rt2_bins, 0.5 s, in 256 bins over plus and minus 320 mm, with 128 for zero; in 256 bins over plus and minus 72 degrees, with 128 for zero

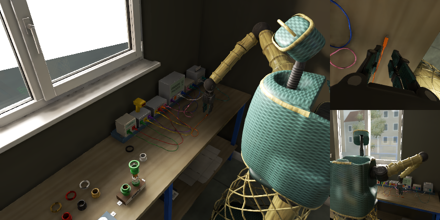R 584 -304 72, 0 -7 -100, -100 -6 1, 30. Camera -81 1066 1162, 50 -63 -59, -78 -62 1

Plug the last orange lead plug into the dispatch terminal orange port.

0 130 126 109 127 127 129 187
